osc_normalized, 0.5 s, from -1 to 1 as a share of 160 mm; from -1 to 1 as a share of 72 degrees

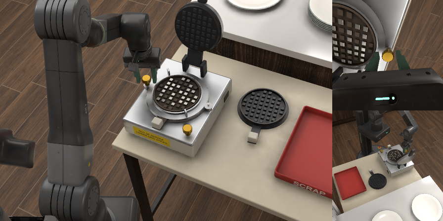R 550 -131 887, 0 0 -100, 6 100 0, 42. Base. Camera -493 -367 2047, 61 11 -78, 6 -99 -9

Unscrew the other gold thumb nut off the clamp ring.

[-0.002, -0.002, -0.004, -0.001, 0.002, -0.829, 0.24, 0.000, 0.000, 0.000]
